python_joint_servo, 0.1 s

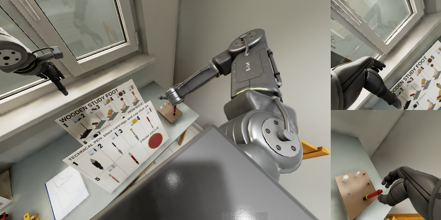R joints 103 60 -143 123 39 -77 138, 417 -347 162, 0 0 -100, 54 -84 0, 24, tips 12 21 104, 20 58 105, 6 58 105, -9 34 56, -18 33 50. L joints 123 29 -113 101 81 -67 74, 564 75 442, 0 0 -100, -100 0 0, 81, tips 13 10 103, 18 -89 104, 3 -90 105, -11 -90 102, -24 -88 86. Torso joints 792. Base. Head -36 55. Camera 112 -43 711, 46 -34 -82, -59 -81 0
right.servo_j([1.801, 1.047, -2.500, 2.153, 0.687, -1.344, 2.407])
right.gripper.move(0.024)
right.move_thumb(0.012, 0.021, 0.104)
right.move_index(0.020, 0.058, 0.105)
right.move_middle(0.006, 0.058, 0.105)
right.move_ring(-0.009, 0.034, 0.056)
right.move_little(-0.018, 0.033, 0.050)
left.servo_j([2.148, 0.509, -1.968, 1.762, 1.419, -1.162, 1.297])
left.gripper.move(0.081)
left.move_thumb(0.013, 0.010, 0.103)
left.move_index(0.018, -0.089, 0.104)
left.move_middle(0.003, -0.090, 0.105)
left.move_ring(-0.011, -0.090, 0.102)
left.move_little(-0.024, -0.088, 0.086)
torso.move(0.792)
base.move(0.000, 0.000, 0.000)
head.move(-0.630, 0.965)

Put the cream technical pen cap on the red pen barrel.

right.servo_j([1.804, 1.151, -2.470, 2.194, 0.575, -1.275, 2.194])
right.move_thumb(0.013, 0.022, 0.104)
right.move_index(0.020, 0.058, 0.106)
right.move_little(-0.018, 0.033, 0.049)
left.servo_j([2.148, 0.508, -1.968, 1.761, 1.420, -1.162, 1.296])
